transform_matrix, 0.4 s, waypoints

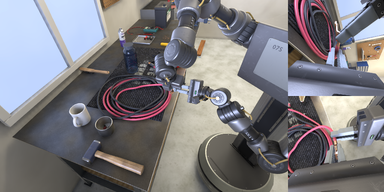R 484 -232 148, -38 -26 -89, -58 82 1, 11. L 445 -255 117, 48 -86 -19, -35 -39 85, 10. Camera 802 238 646, -24 -68 -69, -91 41 -9
right matrix: -0.723 -0.577 -0.379 0.484 -0.515 0.817 -0.261 -0.232 0.460 0.007 -0.888 0.148; gripper: 0.011
left matrix: 0.802 -0.352 0.482 0.445 0.345 -0.386 -0.856 -0.255 0.487 0.853 -0.188 0.117; gripper: 0.010

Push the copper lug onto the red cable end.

right matrix: -0.723 -0.577 -0.379 0.480 -0.515 0.817 -0.260 -0.234 0.460 0.007 -0.888 0.149; gripper: 0.000
left matrix: 0.802 -0.353 0.482 0.445 0.344 -0.386 -0.856 -0.255 0.488 0.852 -0.188 0.118; gripper: 0.000
